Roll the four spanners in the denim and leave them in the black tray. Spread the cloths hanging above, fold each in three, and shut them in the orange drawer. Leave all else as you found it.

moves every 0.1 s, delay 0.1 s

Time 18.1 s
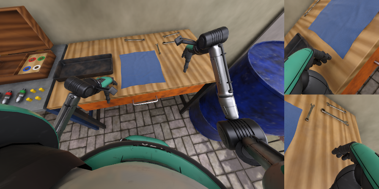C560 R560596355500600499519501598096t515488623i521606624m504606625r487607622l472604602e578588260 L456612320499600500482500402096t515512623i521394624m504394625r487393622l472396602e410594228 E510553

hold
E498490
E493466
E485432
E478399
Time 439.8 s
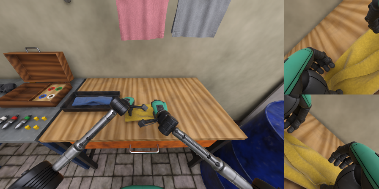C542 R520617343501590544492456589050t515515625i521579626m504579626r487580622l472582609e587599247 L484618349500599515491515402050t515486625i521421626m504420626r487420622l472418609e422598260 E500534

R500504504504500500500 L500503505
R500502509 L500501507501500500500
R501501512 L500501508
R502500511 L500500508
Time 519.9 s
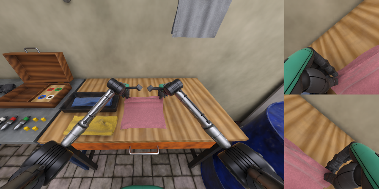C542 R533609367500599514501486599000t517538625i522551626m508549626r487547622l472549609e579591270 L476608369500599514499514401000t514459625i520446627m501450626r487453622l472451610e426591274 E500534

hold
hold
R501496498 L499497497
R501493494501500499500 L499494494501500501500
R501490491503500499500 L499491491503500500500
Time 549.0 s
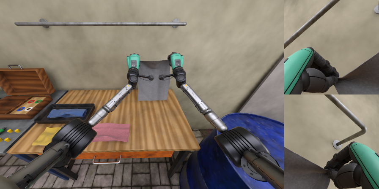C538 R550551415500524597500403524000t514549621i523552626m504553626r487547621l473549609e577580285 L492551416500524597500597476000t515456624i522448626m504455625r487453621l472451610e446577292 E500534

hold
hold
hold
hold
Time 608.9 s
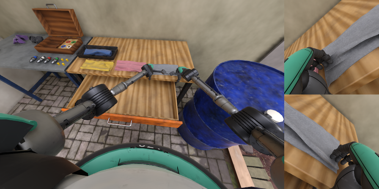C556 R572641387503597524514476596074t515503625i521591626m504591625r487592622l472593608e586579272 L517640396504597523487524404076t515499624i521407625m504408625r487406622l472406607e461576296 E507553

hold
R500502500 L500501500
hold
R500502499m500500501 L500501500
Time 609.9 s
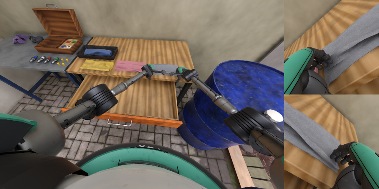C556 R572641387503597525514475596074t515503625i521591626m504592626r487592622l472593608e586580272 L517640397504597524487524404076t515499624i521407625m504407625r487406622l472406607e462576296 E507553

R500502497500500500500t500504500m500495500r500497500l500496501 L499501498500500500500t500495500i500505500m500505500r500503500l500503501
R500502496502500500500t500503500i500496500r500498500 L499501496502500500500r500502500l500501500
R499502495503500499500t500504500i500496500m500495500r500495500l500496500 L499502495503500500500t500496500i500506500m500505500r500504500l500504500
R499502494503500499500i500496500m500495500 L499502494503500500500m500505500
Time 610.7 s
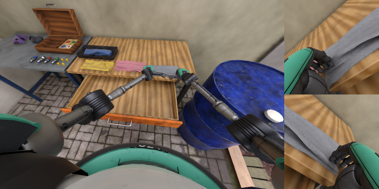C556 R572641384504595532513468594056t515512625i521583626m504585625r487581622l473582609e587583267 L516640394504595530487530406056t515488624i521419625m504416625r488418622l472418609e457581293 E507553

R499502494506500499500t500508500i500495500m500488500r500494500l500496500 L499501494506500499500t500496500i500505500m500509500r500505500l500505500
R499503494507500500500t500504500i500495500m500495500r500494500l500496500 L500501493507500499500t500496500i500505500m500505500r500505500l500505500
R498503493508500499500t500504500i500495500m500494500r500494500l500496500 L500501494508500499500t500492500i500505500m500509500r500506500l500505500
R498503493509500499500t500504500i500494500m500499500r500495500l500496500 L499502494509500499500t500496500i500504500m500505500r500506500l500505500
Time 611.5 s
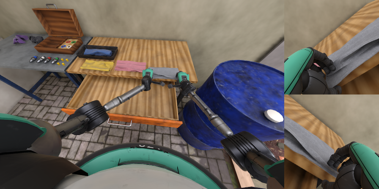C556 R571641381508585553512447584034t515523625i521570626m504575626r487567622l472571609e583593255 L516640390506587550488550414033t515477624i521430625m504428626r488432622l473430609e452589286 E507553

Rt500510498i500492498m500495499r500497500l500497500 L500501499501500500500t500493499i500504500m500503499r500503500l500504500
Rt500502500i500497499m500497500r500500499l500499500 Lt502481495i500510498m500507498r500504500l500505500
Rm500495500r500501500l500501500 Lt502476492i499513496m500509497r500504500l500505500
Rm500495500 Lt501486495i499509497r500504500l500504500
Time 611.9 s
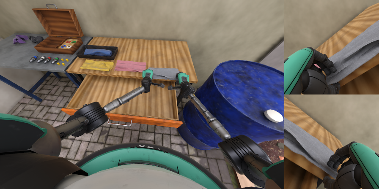C556 R571641380508583555511444582024t515531624i521567625m504572625r487565622l472567609e581594253 L516640389507585553488553416019t516467623i521435625m504432625r488436622l473434609e451590285 E507553

Ri500499500m500495500 Lt500498500i500503500m500503500
Rt500507498i500496499m500498499r500497500l500497500 Lt499506503i500499501m500500501l500502500
R500502501t500499500i500499500m500497499r500500499l501500500 Lt499505502i500500501m500501500r500502500l500502500
Ri500499500m501496499r500501500l500501500 Lm500501500r500502500l500502500
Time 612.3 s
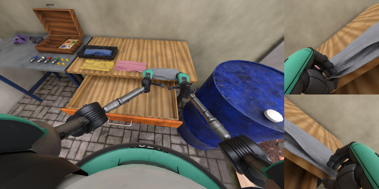C556 R571641380508583555511444582023t515530624i521566625m504569626r487565622l472567609e581595254 L516640389507585553488553416008t516461622i521439624m504437624r488440622l473438609e451590285 E507553

Rm501496500 Lt500502501r500502500l500502500
Rm500495500 Lt500503501i500499500m500501501
Rm500495500 Lt500503501r500501500
hold
Rm500495499
R499503500501500500500t500502500i500499500m500496499r500496500l500496500 L499502501501500499500t500501500
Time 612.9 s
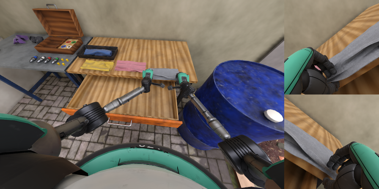C556 R571641380508583556511444582024t515528624i521566625m504568626r487566622l472568609e581594254 L516640389507585553488553416014t515467624i521439625m504437625r488442622l473440609e451590285 E507553

R499503498505500500500t500506499i500497500r500494500l500494500 L499502499505500498500t500502501i500498501m500500501r500497500l500497500
R498502496507500500500t500504500i500496500m500498499r500497500l500497500 L499502497508500498500t500500501r500498500
R497502495508500500500t500506498i500497499m500496498r500497500l500497500 L499501496508500499500t501495499i500501500m500501500r500500499l499500500
R497501496508500500500t500499501i500498500m500497500r500497500 L499500496508500499500t501485496i500507498m501504499r500502500l500503500
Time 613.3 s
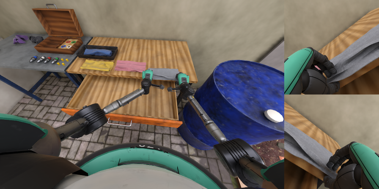C556 R571641380508579561511439578018t515532624i521564626m504567626r487562622l472564609e576597251 L516640389509581558489559420017t515469625i521437625m504437625r488440622l473438609e450591283 E507553

R497501497507500500500t500502501i500496500m500495500r500494500l500494500 L499500496508500499500t503475491i500513496m501508497r500503500
R498501497r500494500l500494500 L500500497507500499500t503472487i500515494m501509496
Rt500505500i500495500m500494500r500494500l501494500 L500501498i499515494m500507497r500502500l500502500
R500502499t500505500i500494500m500499500r500494499l501494500 Lm500507497
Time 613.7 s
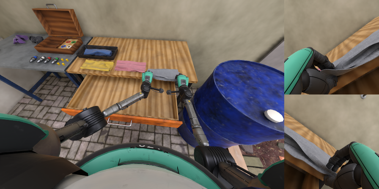C556 R571641378509573568511432572013t515534625i521561626m504563626r487556622l472558609e559602248 L516639387510574567490567427000t516455621i521441624m504441624r488443622l473441609e450592282 E507553

Rt500505500i500494500r500494499l500494500 Li499516494r500501500
Rt500505500i500495499r500494500l500494500 Lt503478488m500508497r500501500l500501500
Rt500506500i499497499 Li500517493r500501500l500501500
Rt500507499e507500500 Lr500501500l500501500
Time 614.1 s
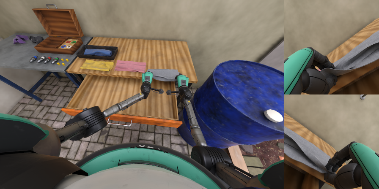C556 R571641378509573568511431572008t515538625i522559627m504563626r487549622l472551610e557602248 L516640387510573567490568428000t516455621i521440625m504442624r488445622l473443609e450592282 E507553

Rt500507499 Lt503478488i498518493r500501500l500501500
Rt501510496i500490497m501495498r500506500l500505500
Rt502522490i499483494m501492496
Rt504532483i499477491m501488495r500504500 Lm501508497
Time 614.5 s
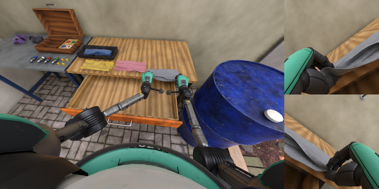C556 R571641378509573568511431572005t515542625i521561627m504564626r487548622l472550610e559602248 L516639387510573567490568428000t515454621i520440625m504442624r488446622l473444609e450592282 E507553

Rt504531483i498475490
Ri497476490 Lr500501500
Ri493479491 Ll500501500
Rt503526485
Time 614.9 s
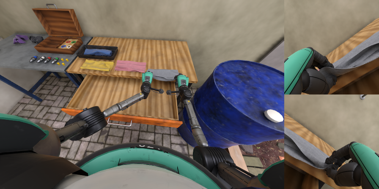C556 R571640379509573568511431572000t516549622i529557626m504563626r487552622l472554610e559602248 L516639387510573567490568428000t515454621i519441625m504443624r488446622l473444609e450592282 E507553

hold
R501503500499500499500e509499500
Re522498500
R502504500e531496501
R503504499e533494502
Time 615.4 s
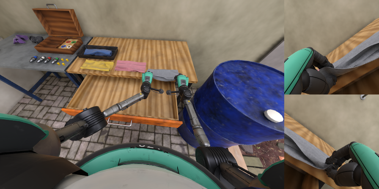C556 R571640379509573568511431572000t515549622i528558626m504563626r487552622l472554610e563602248 L516639387510573567490568428000t515454621i519441625m504443624r488447622l473445609e450592282 E507553

R503504499e532491504
R503504499e531489506
R503504500e530487508
R504504500e528486510
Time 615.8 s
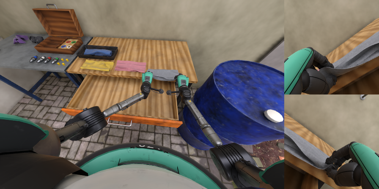C556 R570640379509572569511431572000t516549622i528558626m504563626r487552622l472554610e575599249 L516640387510573567490568428000t515454621i519441625m504443624r488447622l473445609e450592282 E507553

R504504499499501499500e526485511
R504504499e524484511
Re516488509
hold
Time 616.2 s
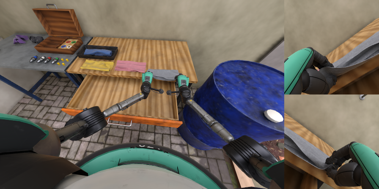C556 R570640379509572569511431571000t516549622i528558626m504562626r487552622l472554610e586593253 L516639387510573567490568428000t515454621i519441625m504443624r488447622l473445609e450592282 E507553

hold
R503504499
hold
L500501500
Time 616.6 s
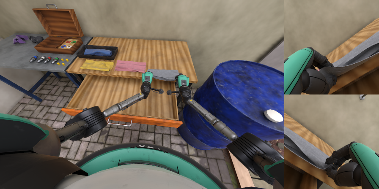C556 R571640379509572569511431571000t516549622i528558626m504562626r487552622l472554610e587591254 L516640387510573567490568428000t515454621i519441625m504443624r488447622l473445609e450592282 E507553

R501503496498500500500 L499499497
R500501493 L498498494
R497500490498500499500 L496497491
R495498488498500499500 L494495489
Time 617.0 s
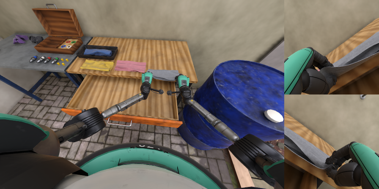C556 R570640377509573568511432572000t515549622i528558626m504562626r487552622l472554610e588591252 L515639385510573567490568427000t515454621i519441625m504443624r488447622l473445609e448593281 E507553

R493498487498500499500 L492496488499499500500t504477488
R492498488498500500500 L491496488
R489499489498500500500 L489498489499500500500
R487500490 L487499491i501519493
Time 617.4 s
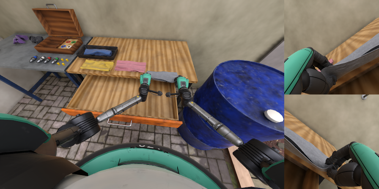C556 R567639372509575566510434574000t515549622i528557626m504562626r487552622l472554610e590592249 L512638380509574567490567427000t515454621i519440625m504443624r488447622l473445609e443596277 E507553

R484500492 L484501492499500500500
R483501493499500500500 L482501493
R482502493 L483501494499500500500m500508497r500501500l500501500
R483502494 L484502494
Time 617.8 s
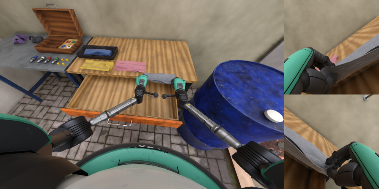C556 R560640368510576564510435575000t515550622i527557626m504562626r487552622l472554610e589593247 L505638377509575566490566426000t517453621i524441625m504444624r488447622l473445609e436597273 E507553

R485503495499500500500 L484504494499500500500
R486506495 L485506495499500500500t503477488r500501500e487498498
R486510496498500500500 L487510496498500500500e490498499
R488513496498500500500 L488513497498500501500i496519493
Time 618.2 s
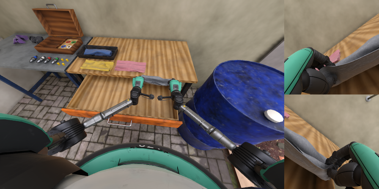C556 R554642366509577563510436576000t515550622i527556626m504563626r487552622l472554610e586595246 L498640375509576564490565425000t517453621i524441625m503445624r488448622l473446609e430597271 E507553

R491514496498500500500 L491516496497500501500i496519492l499501500
R495515496497500501500 L495515496497500500500i497520492m501507497
R498516496497500501500 L498515496497500500500t503476487m501507497r500501500l500501500
R500516497497500501500e499500503 L499515497497500501500
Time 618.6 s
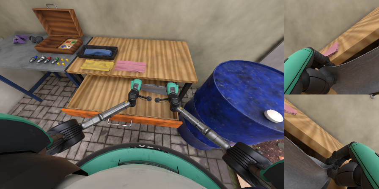C556 R551648365509579560511439578000t514550622i527556626m504563626r487552622l472554610e583596247 L495646373509578561490562422000t517453621i525442626m504445625r488448622l472447609e428597270 E507553

R500515497496500500500 L500515497497500501500l500501500
R501513498497500500500 L500514498497500500500m501508496
R500511498498500500500 L500511498497500500500
R500509499498500500500 L499509499
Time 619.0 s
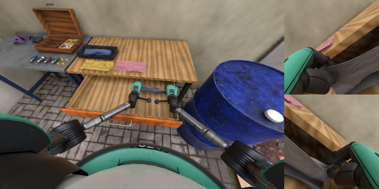C556 R550654363508582557511442581000t514550622i527556626m504563626r487552622l472554610e582596248 L495653372508581558489559420000t518452621i526442626m504446625r488449622l472447609e430597270 E507553

hold
R500501500
hold
L500500500
R500499500 L500499500
R500496500 L500497500499500500500
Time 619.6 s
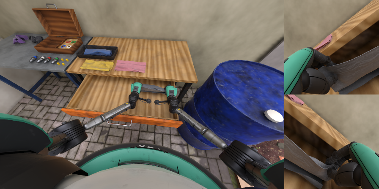C556 R550656363508583556511444582000t514550622i527556626m504563626r487552622l472554610e581596248 L495654372508582557489558419000t518452621i526442626m504446625r488449622l472448609e431598270 E507553

R499492501 L500493500
R499489502499500500500 L500490501499500500500
R499486503 L500487502499500500500
R500484504499500501500 L500485504498500501500
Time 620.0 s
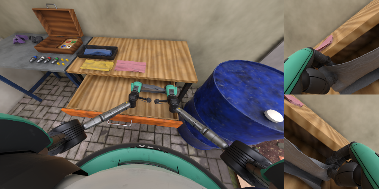C556 R550653364509583555511444582000t514550622i527556626m504563626r487552622l472554610e582596248 L495652372508582556489557418000t518452621i526442626m504446625r488449622l472448609e430597270 E507553

R500483505499500501500 L501485505
R500483506498500501500 L501484506498500500500
R500484507498500500500 L501485507497500500500
R501485509497500500500 L501485509496500501500
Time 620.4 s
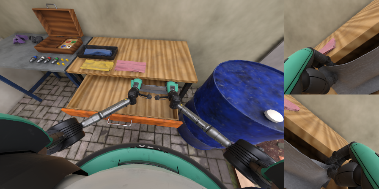C556 R550647366507584554512446583000t514550622i527556626m504563626r487552622l472554610e584595249 L495646374508584554488555417000t518452621i526442626m504446625r488449622l472448609e428596272 E507553

R502485511496500500500 L501486510496500501500e498492514
R502487512496500501500 L501487511496500500500
R502489511496500501500 L501489512496500500500
R501491509 L501491510
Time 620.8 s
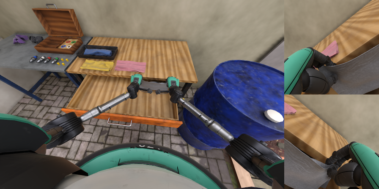C556 R551641370507587549512450586000t514550622i527556626m504563626r487552622l472554610e586592253 L496640378507587549488550414000t518452621i526442626m504446625r488449622l472448609e427593277 E507553

R501493508498500500500 L501493508498500500500
L501496504
R500498501
R500499500
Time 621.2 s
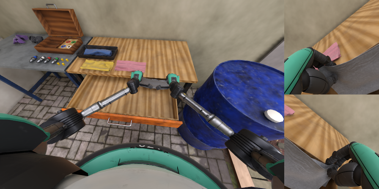C556 R551639373506588546512453588000t514550622i527556626m504563626r487552622l472554610e586590257 L496638381507588546488547412000t518452621i526442626m504446625r488449622l472448609e428591280 E507553

hold
hold
hold
hold
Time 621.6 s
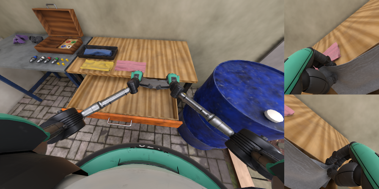C556 R551638373506588546512453587000t514550622i527556626m504563626r487552622l472554610e586590257 L496638381507588546488547412000t518452621i526442626m504446625r488449622l472448609e428591280 E507553

hold
R500501501 L500502501
R501503502 L500506503
R501505503 L500509503
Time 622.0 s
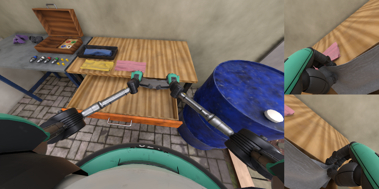C556 R551639373506588546512453587000t514550622i527556626m504563626r487552622l472554610e586590257 L496638381507588546488547413000t518452621i526442626m504446625r488449622l472448609e428592280 E507553

R501506503 L500510503500500501500
R501507502 L500512502
R500507502 L501512502
R500507500 L500512500
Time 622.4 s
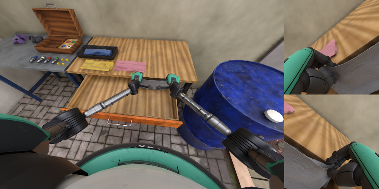C556 R552642374507588546512453587000t514550622i527556626m504563626r487552622l472554610e585591257 L496643383506588546487547412000t518452621i526442626m504446625r488449622l472448609e431592280 E507553

R500506499 L499511499
R500507496e501500499 L499510496
R499506493 L500509493
R499505490 L499509489
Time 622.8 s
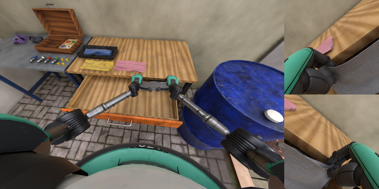C556 R551645373506588546512453587000t514550622i527556626m504563626r487552622l472554610e584591257 L496648382506588546488547412000t518452621i526442626m504446625r488449622l472448609e433593279 E507553

R498505487 L498508487
R498506487 L498508488
R498507488 L498508489
R499508489 L499508489
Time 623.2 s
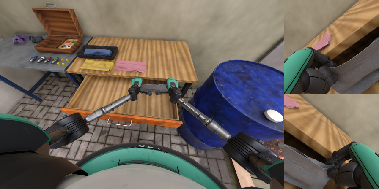C556 R550647369507588547512453587000t514550622i527556626m504563626r487552622l472554610e585592254 L496651377506588547487547413000t518452621i526442626m504446625r488449622l472448609e432595276 E507553

R499508490 L498507489e495501495
R499508490 L499507490
R499508489 L498507490
R499508490 L498507489
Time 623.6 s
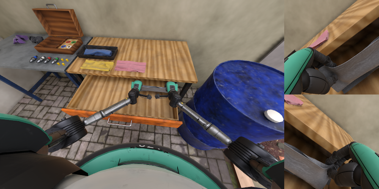C556 R550651364507588547512453587000t514550622i527556626m504563626r487552622l472554610e585594251 L495655373506588546487547413000t518452621i526442626m504446625r488449622l472448609e430596273 E507553

R499508491 L498505491
R499507493 L499504493
R499505495 L500503495
R500502497
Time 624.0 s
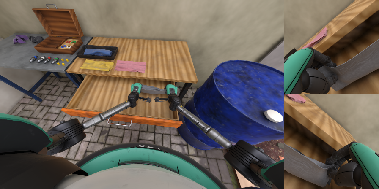C556 R550654361507588547513453587000t514550622i527556626m504563626r487552622l472554610e584595248 L495657369506588546487547413000t518452621i526442626m504446625r488449622l472448609e429597271 E507553

L500500499
R500500500
hold
L500500500
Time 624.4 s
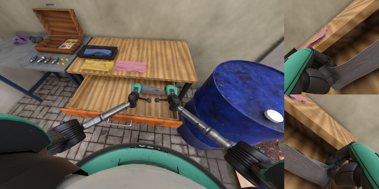C556 R549654360507588547513453587000t514550622i527556626m504563626r487552622l472554610e584595247 L495657369506588546487547413000t518452621i526442626m504446625r488449622l472448609e429597270 E507553

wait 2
R500501498 L500500498
R499503496 L499502497
R499504495 L498503496
R499503496 L499502496
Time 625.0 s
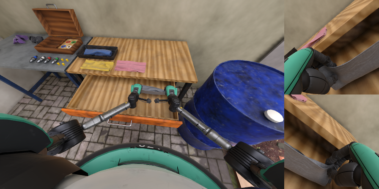C556 R549655360507588547513453587000t514550622i527556626m504563626r487552622l472554610e584596247 L494658368506588546487547413000t518452621i526442626m504446625r488449622l472448609e429597270 E507553

R499504496 L499502496
R498504496 L499503496
R498504495 L499503496
R499504495 L499502496
